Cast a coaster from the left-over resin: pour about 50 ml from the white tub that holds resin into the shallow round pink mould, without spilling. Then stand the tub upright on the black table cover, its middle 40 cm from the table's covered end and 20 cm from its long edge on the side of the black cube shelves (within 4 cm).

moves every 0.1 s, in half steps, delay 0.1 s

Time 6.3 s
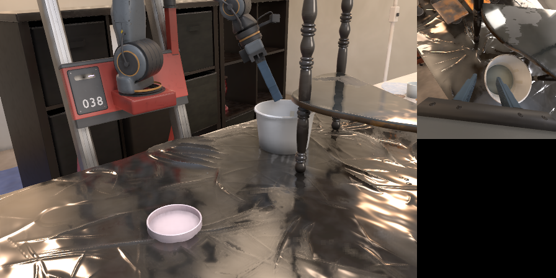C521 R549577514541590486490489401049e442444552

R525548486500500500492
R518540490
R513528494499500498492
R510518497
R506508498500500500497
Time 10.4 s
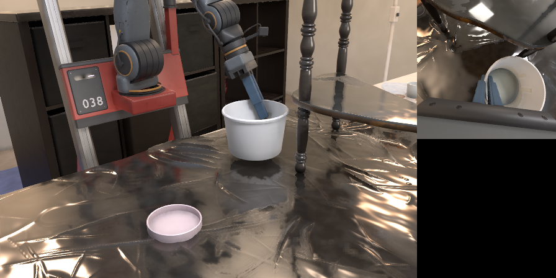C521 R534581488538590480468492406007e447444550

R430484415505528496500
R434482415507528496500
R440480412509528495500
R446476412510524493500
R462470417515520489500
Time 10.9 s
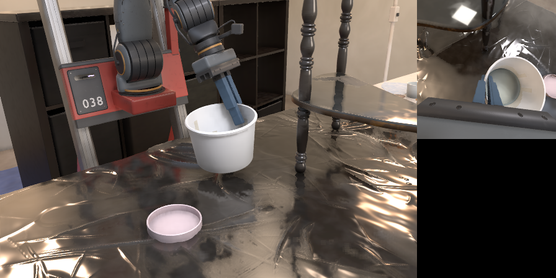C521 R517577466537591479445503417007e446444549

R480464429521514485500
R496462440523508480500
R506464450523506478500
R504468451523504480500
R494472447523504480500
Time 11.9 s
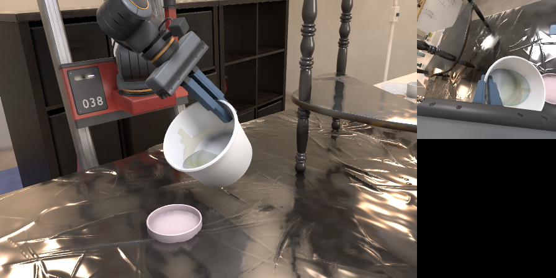C521 R510562433568573511445560441007e449451515

R470494451516506483500
R479496465509504489500
R487498477505504494500
R495496489501502498500
R497500497
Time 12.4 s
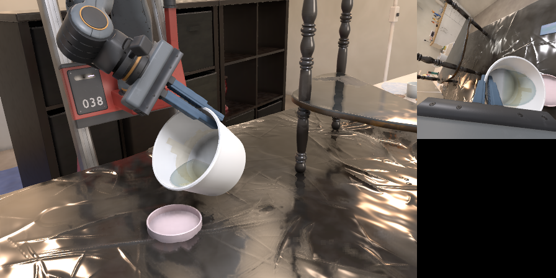C521 R504561422577562515451572451007e446458500

hold
hold
hold
hold
R502498501
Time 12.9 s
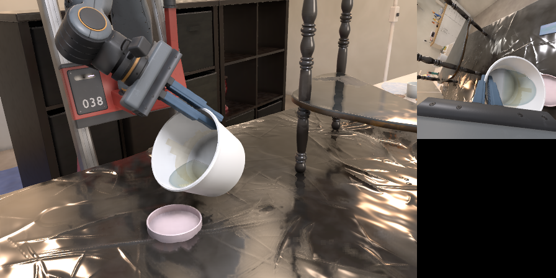C521 R504561422577562515451572451007e445458500

R502498501502500501500
hold
R500498500500500500500
hold
hold
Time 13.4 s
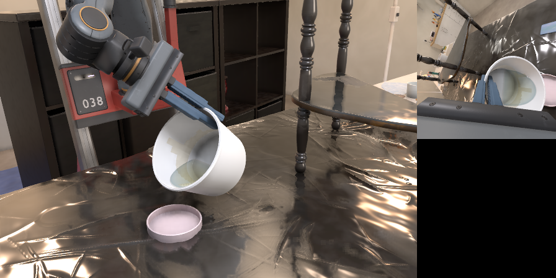C521 R504561423576562516451572452007e446458499

R497496497501500498500
R494492495505500494500
R493486490508500491500
R492480486511500488500
R485476479516500483500
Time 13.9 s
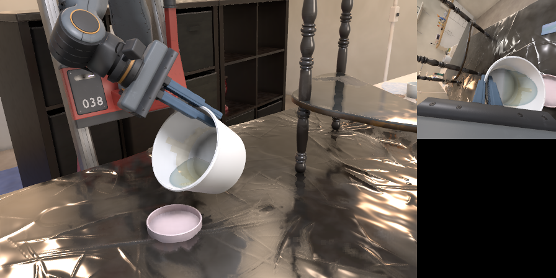C521 R503559421580558518454577455007e445459497

R482474476519500480500
R483478478518500482500
R486484481514500485500
R490488486509500489500
R495492491506500494500
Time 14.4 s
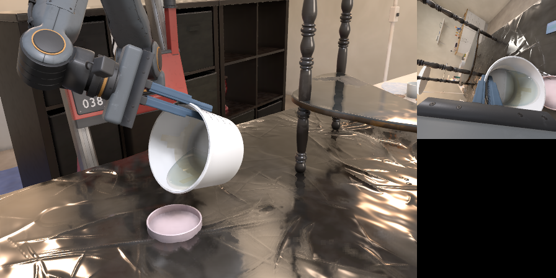C521 R499554416587542526467588467007e441467487

R497496497503500497500
hold
hold
hold
R500498500
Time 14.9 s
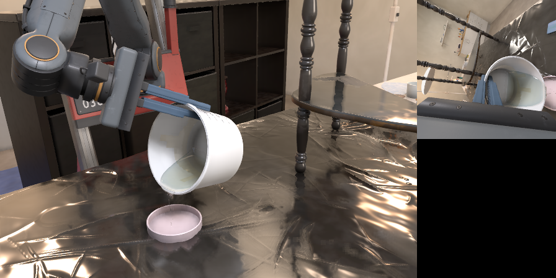C521 R499553415588539527469590470007e440469484

hold
hold
hold
hold
hold
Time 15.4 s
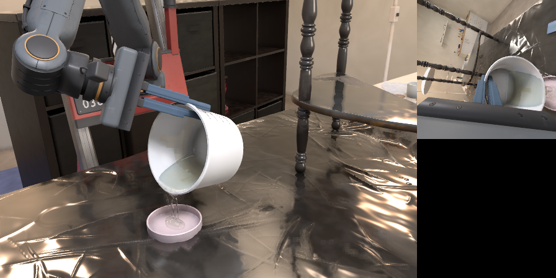C521 R499553414588539527469590470007e440469484

hold
hold
hold
hold
hold
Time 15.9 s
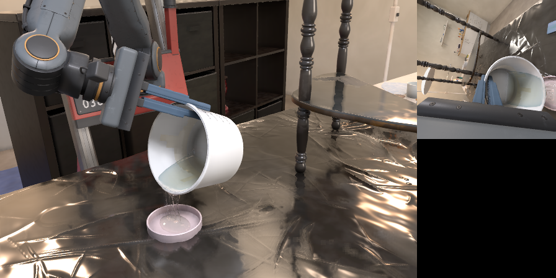C521 R499553414588539527469590470007e440469484

hold
hold
hold
hold
hold
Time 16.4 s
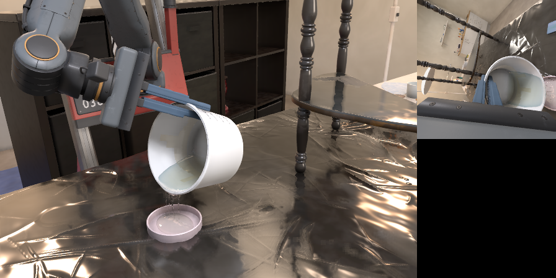C521 R499553414588539527469590470007e440469484

hold
hold
hold
hold
hold
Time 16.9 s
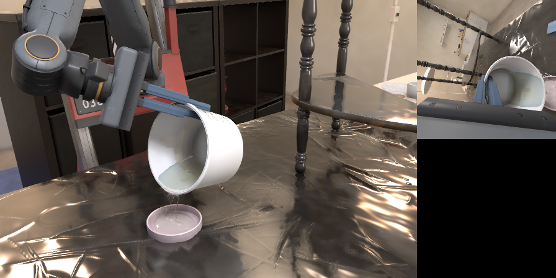C521 R499553414588539527469590470007e440469484

hold
hold
hold
hold
R501500502
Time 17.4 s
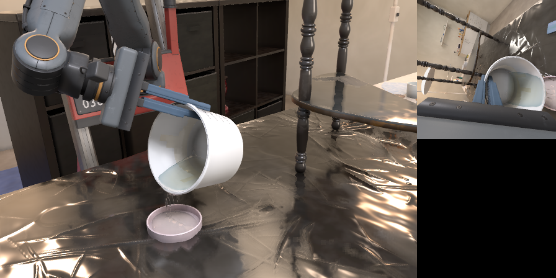C521 R499553414588539527469590470007e440469484

R503502503499500502500
R508506506494500506500
R511510509490500509500
R513516515488500514500
R515520516484500517500
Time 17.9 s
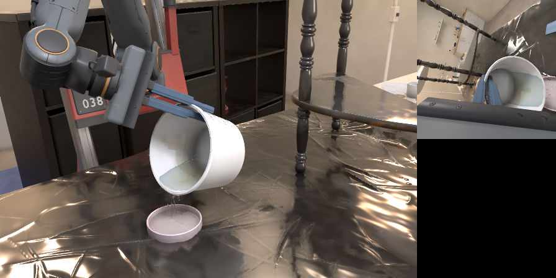C521 R500555416586544525466588466007e441467487

R515518516486500515500
R512518511487500512500
R509514510489500512500
R509508508492500509500
R506506506494500508500
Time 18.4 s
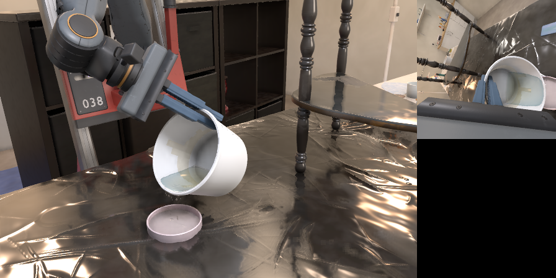C521 R504560420579558518454577455007e445461495

R506504506492500509500
R506500506492500509500
R506502505492500509500
R506502505492500507500
R506502506492500507500
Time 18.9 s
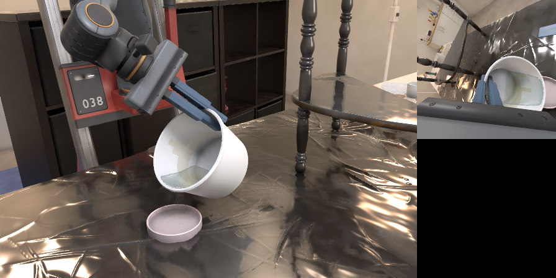C521 R505561421575565514449569450007e447458500

R506504506492500509500
R504504507492500509500
R503502503494500508500
R503502503495500506500
R502502501497500503500
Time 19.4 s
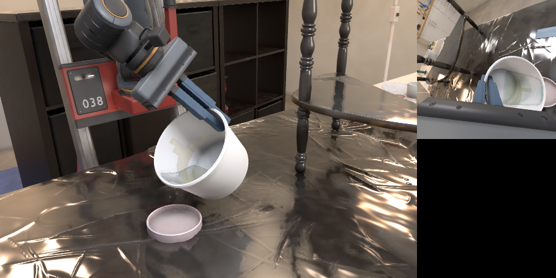C521 R507562422570571509444562445007e448455505

hold
R500498500
hold
hold
R501496502499500502500
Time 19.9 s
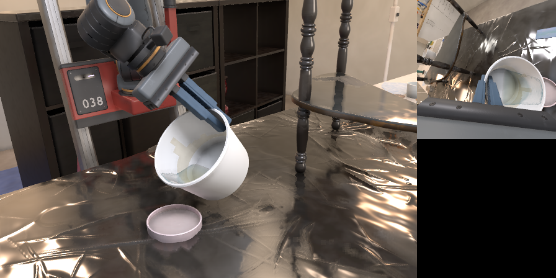C521 R507563423569572509444561445007e448455505

R501496504495498506500
R500492508490498509500
R499490511485496513500
R496488514481494518500
R492492515477494522500
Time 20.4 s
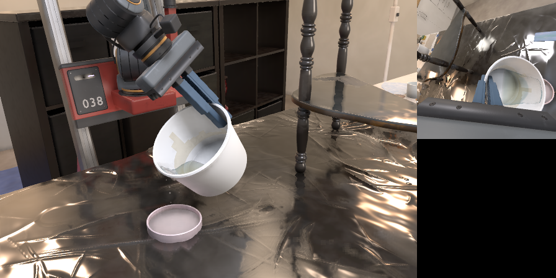C521 R507561424563577504440552439007e449453511

R484494515476496524500
R473500515476498524500
R459508508476500524500
R447516504476502524500
R429526501476506524500
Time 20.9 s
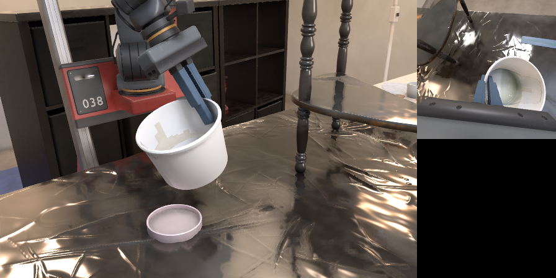C521 R500562428545588486434523429007e449447526

R411536498477510522500
R402542494482512518500
R401542492486514517500
R399544491488516516500
R398542489490518514500
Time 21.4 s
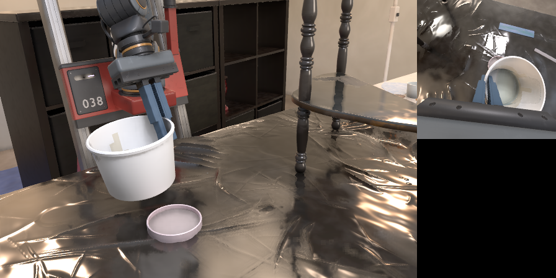C521 R476572426527590467425498434007e446446534

R401540491493520511500
R405538491495522510500
R427542493498518507500
R457546496499512502500
R481540500
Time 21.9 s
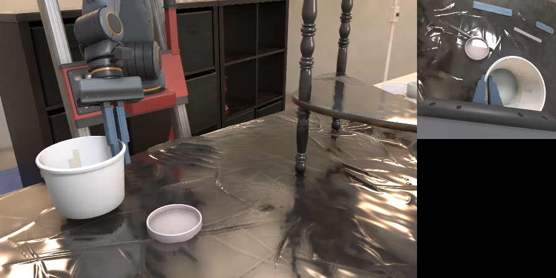C521 R454582424515590459416489446007e444446531

R492526500501504502500
R496512499
hold
hold
hold
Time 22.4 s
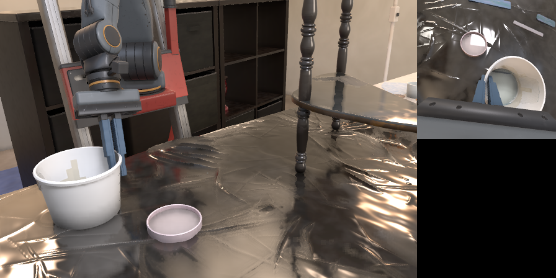C521 R452588424513590459414489449007e443447526

R500502500498500501531
hold
hold
R500502500500500500500
hold
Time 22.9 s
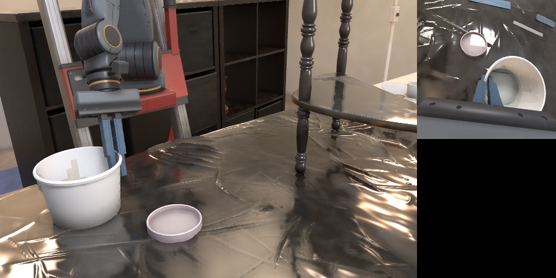C521 R452588424513590459414489449007e443447526

hold
hold
hold
R499494502
R498484507
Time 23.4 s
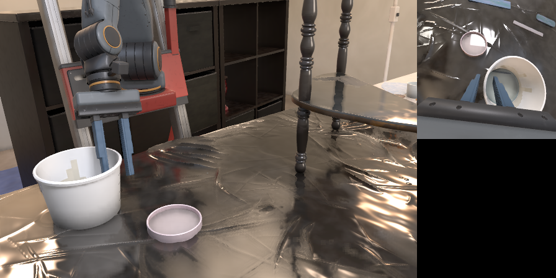C521 R452589424513590459414489449038e443447526

R496468514500500500503
R494450523
R492428528500500500512
R491410532
R492408530500500500510
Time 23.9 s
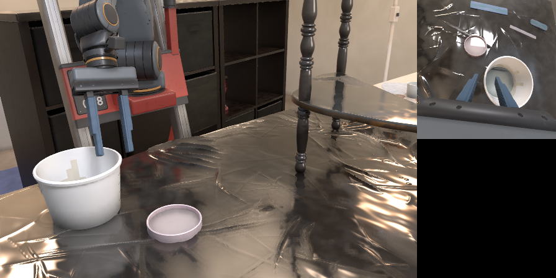C521 R450575429513590458414489449050e443445538

R493418525
R495438516502500499503
R497458509
R497478505
hold
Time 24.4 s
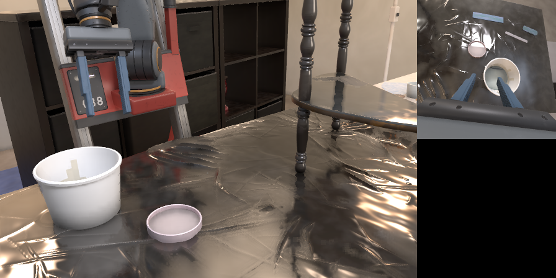C521 R449558434513590459414489449063e444444556

hold
hold
hold
hold
hold
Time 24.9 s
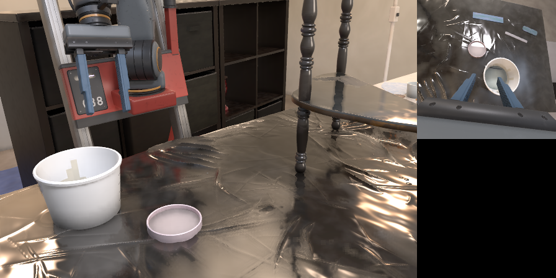C521 R448557434513590459414489449063e444444557

hold
hold
hold
hold
hold
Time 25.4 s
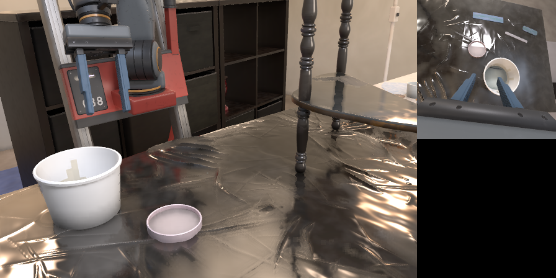C521 R448557434513590459414489449063e444444557

hold
hold
hold
hold
hold
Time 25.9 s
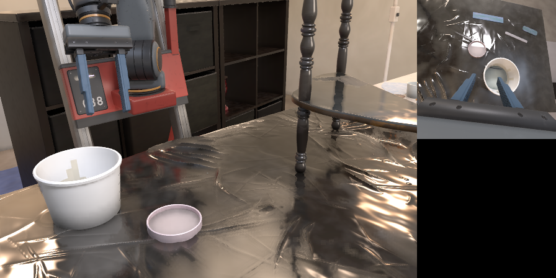C521 R448557434513590459414489449063e444444557

done
